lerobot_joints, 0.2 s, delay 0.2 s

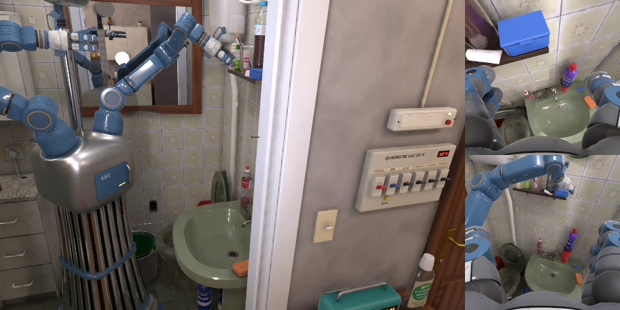R joints -48 -49 -18 133 29 35 31, 242 -96 1651, 47 88 -7, 88 -46 4, 115, tips 0 -72 116, 15 70 117, -15 70 117. L joints 42 38 91 82 74 -90 -28, 584 310 1597, 67 46 -58, 54 -84 -4, 100, tips 0 62 116, 15 -61 117, -15 -61 117. Torso joints 453. Camera 1213 -850 1701, -43 83 -37, 88 47 4
{"right_j1.pos": -48.5, "right_j2.pos": -48.8, "right_j3.pos": -18.4, "right_j4.pos": 133.1, "right_j5.pos": 28.7, "right_j6.pos": 35.3, "right_j7.pos": 31.4, "right_grip.pos": 100, "right_thumb_x.pos": 0.0, "right_thumb_y.pos": -71.6, "right_thumb_z.pos": 115.8, "right_index_x.pos": 15.3, "right_index_y.pos": 70.4, "right_index_z.pos": 117.4, "right_middle_x.pos": -15.3, "right_middle_y.pos": 70.4, "right_middle_z.pos": 117.4, "left_j1.pos": 42.1, "left_j2.pos": 38.1, "left_j3.pos": 91.4, "left_j4.pos": 82.2, "left_j5.pos": 74.4, "left_j6.pos": -90.3, "left_j7.pos": -28.3, "left_grip.pos": 87, "left_thumb_x.pos": 0.0, "left_thumb_y.pos": 61.6, "left_thumb_z.pos": 116.2, "left_index_x.pos": 14.8, "left_index_y.pos": -60.7, "left_index_z.pos": 117.4, "left_middle_x.pos": -14.7, "left_middle_y.pos": -60.6, "left_middle_z.pos": 117.2, "t1.pos": 453.4}

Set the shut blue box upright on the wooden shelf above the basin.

{"done": true}
